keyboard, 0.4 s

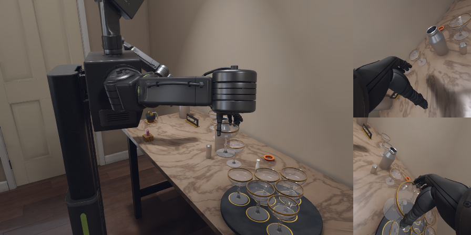R 177 394 914, 5 100 6, 68 -7 73, 81, tips 5 -10 102, 20 89 102, 2 91 103, -13 87 101, -24 97 79. L 11 443 1379, 0 100 0, -97 0 -24, 81, tips 13 10 103, 18 -89 104, 3 -90 105, -11 -90 102, -24 -88 86. Base. Camera 675, -1 35 94, 100 2 0

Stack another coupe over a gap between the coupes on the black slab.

R> d55 r2 s75 e15 x7
